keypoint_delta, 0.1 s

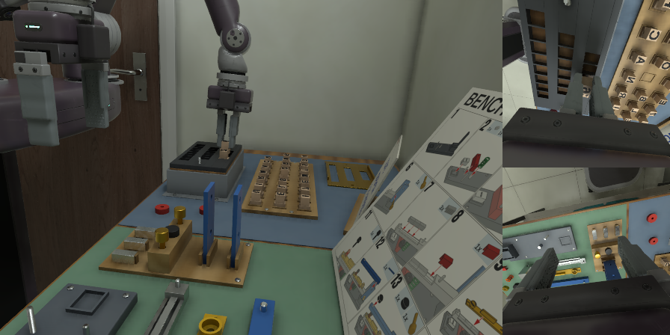R -210 93 427, 0 100 0, 14 0 99, 94. L -48 195 802, -6 100 -7, 99 5 -14, 16. Base. Camera 292, 2 30 95, 100 -5 0

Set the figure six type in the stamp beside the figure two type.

R500500500 L501502499483499502515500497 B500500500
